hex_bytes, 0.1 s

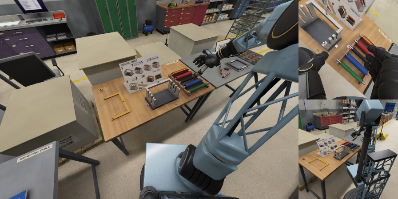R 378 481 691, -45 82 37, 39 -19 90, 115, tips 0 -74 176, 30 65 178, 0 65 178, -30 65 178. Base. Head 3 52. Camera 769, 0 79 62, 100 0 0

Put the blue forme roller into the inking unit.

7408858AF81F7736B05A08008237F38007DC7FF8007DC7FF8007DC7FF800800800800800
